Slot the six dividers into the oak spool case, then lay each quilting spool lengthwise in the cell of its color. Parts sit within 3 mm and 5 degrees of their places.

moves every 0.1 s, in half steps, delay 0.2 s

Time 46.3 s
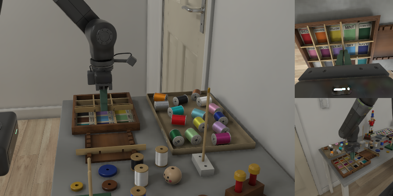C523 R467612495500600500517500401003e416477492

R498502496
R500504498
R500506500
R498508500
R498508500
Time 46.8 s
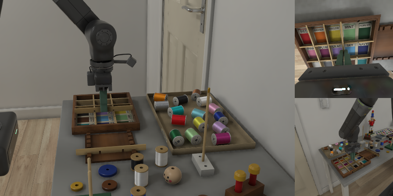C523 R467613495500600500517500401003e417477492

R498510500
R500510500500500500511
R500506500
hold
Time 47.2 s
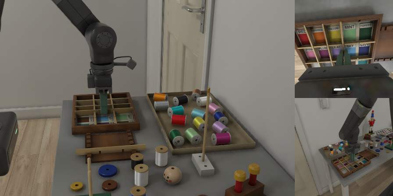C523 R467616495500600500517500401003e419478493

hold
hold
hold
R498478500
R498460496
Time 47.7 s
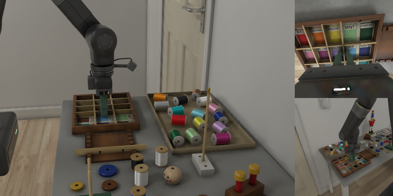C523 R467616495500600500517500401014e419478493

R503456478
R507464452
R514472424
R517480406
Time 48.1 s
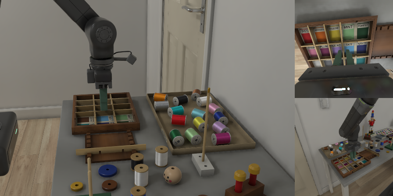C523 R468609492500600500517500401014e413475488

R519488399
R519494397
R519498397
R519502397
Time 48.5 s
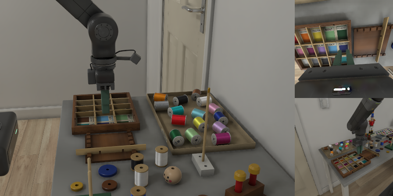C523 R472605472500600500517500401014e415475479

R517508398
R517512406
R512516430
R507520456
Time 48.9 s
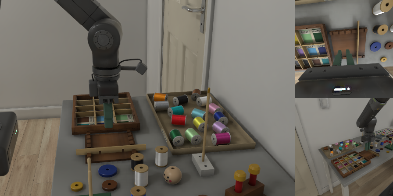C523 R476606450500600501517501401014e420477469

R503516480
R500510494
R498506500
R498506502
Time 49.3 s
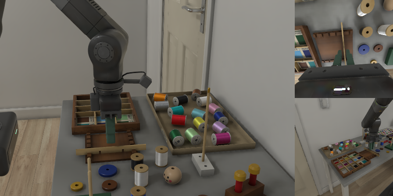C523 R477610442500600500517500401014e424479466

hold
hold
hold
R500512502
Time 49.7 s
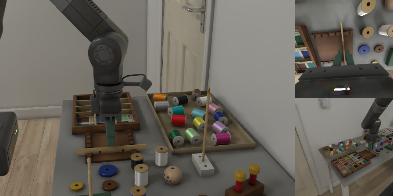C523 R477611442500600500517500401014e425480466

R500528502
R500530500
R498522500
R498510500
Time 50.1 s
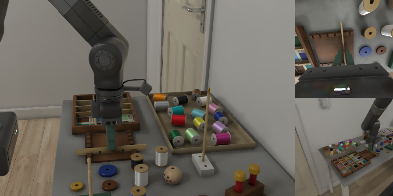C523 R478615442500600500517500401014e429482466

hold
hold
R498500502500500500486
hold
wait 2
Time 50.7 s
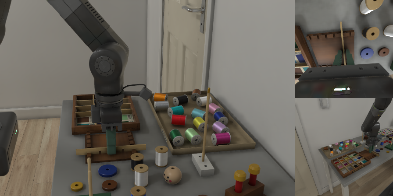C523 R478617442500600500517500401014e430483466

hold
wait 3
R498486500
R498472500
R500458500
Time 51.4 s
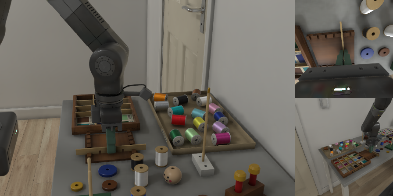C523 R477617442500600500517500401003e429482466

R498454504
R493456524
R489462550
R484472576
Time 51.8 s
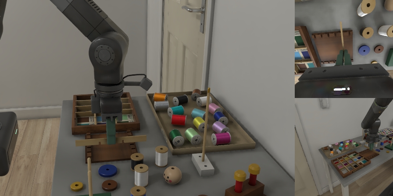C523 R477608443500600500517500401003e422478467

R479482595
R477492603
R477500603
R479510601
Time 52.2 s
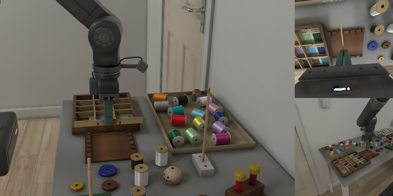C523 R474603460500600499517499401003e414474476

R479518593
R484526568
R491528540
R498524516
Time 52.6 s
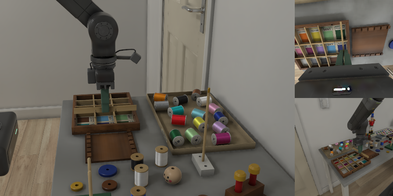C523 R470606480500600499517499401003e413475484

R498516504
R498510500
hold
R500502500
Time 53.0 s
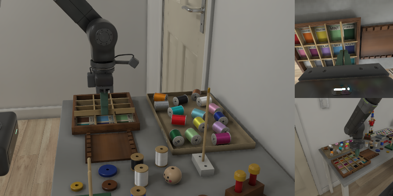C523 R469611484500600500517500401003e416476486

hold
hold
hold
R498500500
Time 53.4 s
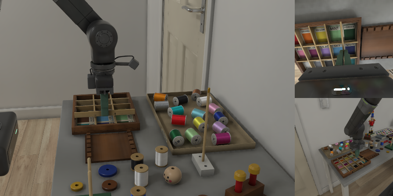C523 R469611484500600500517500401003e417476486

R500506500
R500508500
R500506500
R496502500
R496502500
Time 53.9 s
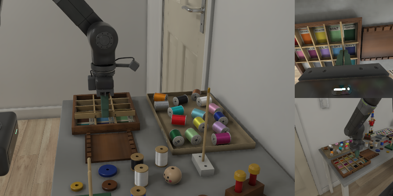C523 R469612484500600500517500401003e418477486

R498502498
hold
R500502498
R500504500
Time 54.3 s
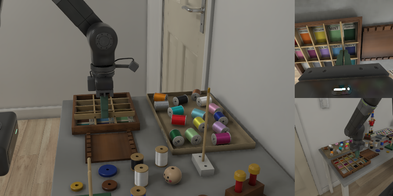C523 R469613484500600500517500401003e418477486

R498506500
R498508500
R498510500
R500512500
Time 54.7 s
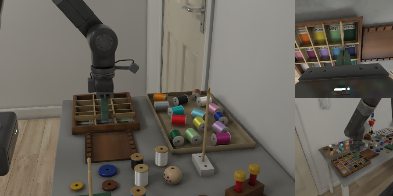C523 R469614484500600500517500401003e420478487

R500508500500500500511
hold
R498500500
hold
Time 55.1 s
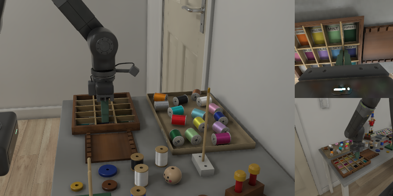C523 R469616484500600500517500401014e421478487

hold
hold
R498490500
R498482500
R498474500
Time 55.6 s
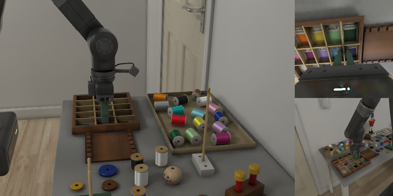C523 R469616484500600500517500401014e421478487

R502470498
R520460489
R543456475500500500537
R569462460
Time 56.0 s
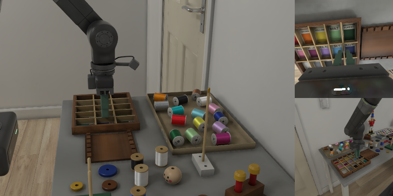C523 R471609483500600500517500401014e416476485

R585472450
R596482447
R596490447
R596496447
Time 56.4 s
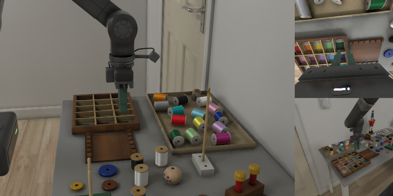C523 R488603473500600500517500401041e423479481

R596500447
R594504447500502498500
R587510451
R565516464
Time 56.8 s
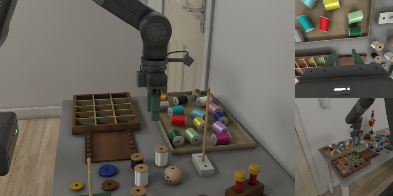C523 R509603461500600500516500401051e438487476

R541518477
R518514489
R504512498
hold
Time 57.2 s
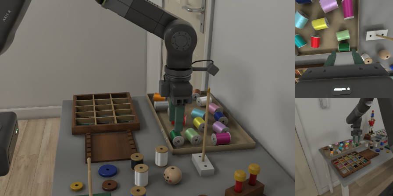C523 R520607455500600500516500401051e446494473

R498500502
hold
hold
R500512502
R500526502
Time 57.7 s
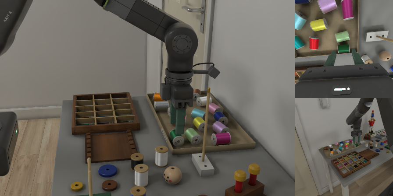C523 R520607456500600500516500401051e446494473

R500528502
R498518502
R498508502
hold
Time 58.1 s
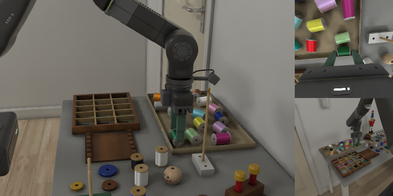C523 R520613456500600500516500401051e449497473

R498498500
R498498500500500500489
R498498500
hold
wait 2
